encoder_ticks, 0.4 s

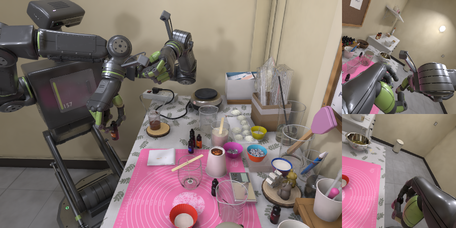R joints 133 -1 -114 81 -71 103 -38, 472 -16 210, 11 3 -99, 31 -95 0, 5, tips 18 32 107, 18 60 109, 7 45 63, -10 43 56, -22 42 51. L joints 67 54 -30 111 108 -60 65, 433 107 328, -24 -91 -33, -97 26 0, 16, tips 17 -25 107, 17 -69 108, 6 -44 74, -10 -40 66, -21 -39 59. Torso joints 235. Camera 1001 -206 550, -70 52 -49, 62 78 -7
3557,2031,745,2971,1240,3216,1614,5,18,32,107,18,60,109,7,45,63,-10,43,56,-22,42,51,2811,2657,1703,3314,3280,1366,2787,16,17,-25,107,17,-69,108,6,-44,74,-10,-40,66,-21,-39,59,235

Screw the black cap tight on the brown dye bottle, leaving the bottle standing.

3443,2034,710,3018,1094,3110,1736,0,19,48,98,22,41,97,7,44,63,-10,43,56,-22,42,51,2813,2660,1708,3304,3289,1357,2777,17,17,-25,107,17,-69,108,7,-44,74,-10,-40,65,-21,-39,59,234
